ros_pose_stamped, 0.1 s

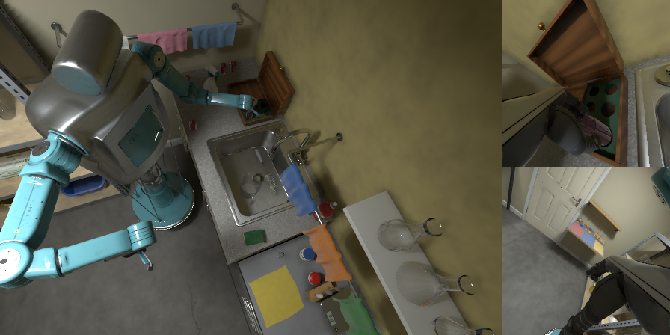R 291 -402 332, 0 0 -100, -82 -58 0, 96, tips 15 -12 123, 21 106 124, 4 106 125. L 400 534 87, 0 0 -100, 0 -100 0, 34, tips 15 -22 124, 22 -70 125, 4 -71 125. Base. Camera 588 -346 1278, -3 42 -91, 91 39 15
right_pose: {position: {x: 0.2908, y: -0.4020, z: 0.3323}, orientation: {x: -0.888, y: 0.459, z: -0.001, w: 0.001}}
right_gripper: {position: 0.0960}
right_thumb: {thumb_x: 0.0150, thumb_y: -0.0120, thumb_z: 0.1231}
right_index: {index_x: 0.0212, index_y: 0.1056, index_z: 0.1243}
right_middle: {middle_x: 0.0041, middle_y: 0.1063, middle_z: 0.1253}
left_pose: {position: {x: 0.4003, y: 0.5345, z: 0.0872}, orientation: {x: 1.000, y: 0.001, z: 0.002, w: 0.002}}
left_gripper: {position: 0.0337}
left_thumb: {thumb_x: 0.0153, thumb_y: -0.0216, thumb_z: 0.1241}
left_index: {index_x: 0.0217, index_y: -0.0701, index_z: 0.1255}
left_middle: {middle_x: 0.0037, middle_y: -0.0706, middle_z: 0.1253}
base: {forward: 0.0000, left: 0.0000, turn_left: 0.000}

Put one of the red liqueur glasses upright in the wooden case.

right_pose: {position: {x: 0.2908, y: -0.4021, z: 0.3322}, orientation: {x: -0.888, y: 0.459, z: -0.001, w: 0.001}}
left_pose: {position: {x: 0.4003, y: 0.5344, z: 0.0803}, orientation: {x: 1.000, y: 0.001, z: 0.002, w: 0.002}}
left_gripper: {position: 0.0191}
left_thumb: {thumb_x: 0.0164, thumb_y: -0.0368, thumb_z: 0.1210}
left_index: {index_x: 0.0211, index_y: -0.0597, index_z: 0.1232}
left_middle: {middle_x: 0.0042, middle_y: -0.0663, middle_z: 0.1239}
